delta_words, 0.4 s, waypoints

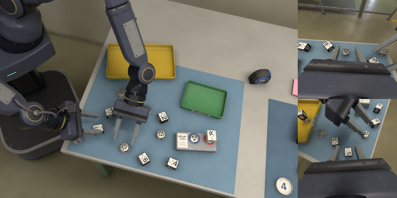R -130 794 284, 69 71 16, 23 0 -97, 48. L -35 800 238, -22 56 -80, -96 -1 27, 48. Camera 865, 5 90 43, 100 -6 0

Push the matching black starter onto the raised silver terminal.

R left 1 cw 1 L near 7 tipaway 0
